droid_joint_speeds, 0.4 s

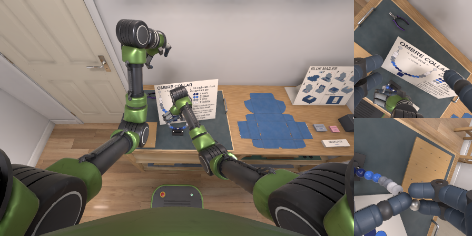R joints -25 23 76 -5 -98 -94, 527 60 982, -27 51 -82, -38 72 58, 0, tips 0 -10 129, 12 4 128, -12 11 131. L joints -11 37 113 20 -97 141, 666 96 1328, 41 7 -91, 56 -81 18, 72, tips 0 45 145, 12 -43 147, -12 -44 146. Torso joints 780. Base. Camera 103 1 1769, 50 1 -87, 1 -100 0

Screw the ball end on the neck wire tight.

[-0.16, -0.30, 0.43, 0.09, -0.29, 2.24, 1.00, 0.000, 0.000, 0.000, 0.000, 0.000, 0.000, 0.000, 0.000, 0.000, 0.00, 0.00, 0.00, 0.00, 0.00, 0.00, 0.43, 0.000, 0.000, 0.000, 0.000, 0.000, 0.000, 0.000, 0.000, 0.000, 0.000, 0.000, 0.000, 0.000]
